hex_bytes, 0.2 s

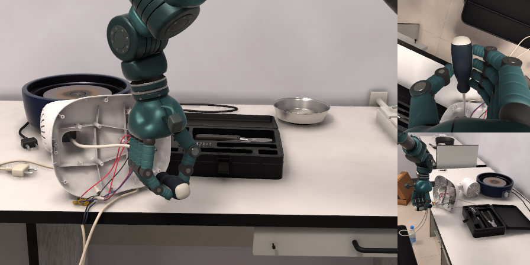R -41 419 959, 21 98 -7, -89 16 -42, 24, tips 0 -23 145, 35 19 146, 12 19 146, -12 18 146, -35 16 146. Camera 510, 1 33 94, 100 -2 0

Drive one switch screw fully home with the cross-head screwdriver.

7FE7F08006ED806809ED4800800800800800800800800800800800800800800800
